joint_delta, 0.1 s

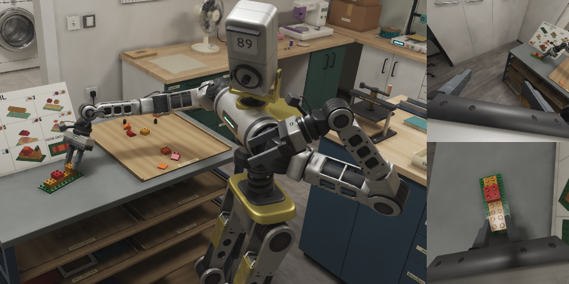R joints 46 51 -40 69 -104 69 -33, 570 -375 49, 38 28 -88, 59 -81 0, 31. L joints 101 132 -35 132 -40 79 -10, 201 344 453, 80 -30 -52, -42 -90 -13, 110. Torso joints 463. Base. Camera 663 1190 985, -34 -81 -47, -93 35 7

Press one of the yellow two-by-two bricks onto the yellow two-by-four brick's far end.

R496490494479499495489470 L496497503501498497503500 B500500500
